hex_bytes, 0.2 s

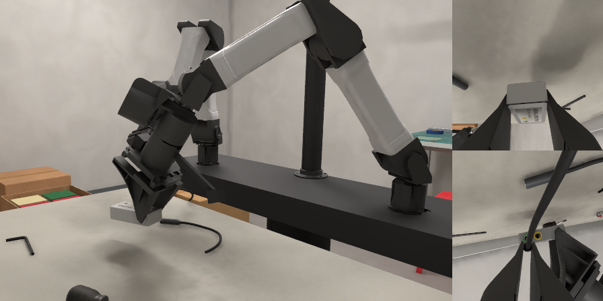R -154 217 832, -18 54 -82, 86 -32 -40, 9. L -135 234 700, -50 83 27, -47 0 -88, 41. Camera 1100, 0 16 99, 100 -1 0

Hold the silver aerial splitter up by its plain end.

7CD8038407FF7F17FDFFF75373B7977DA80D7BD950
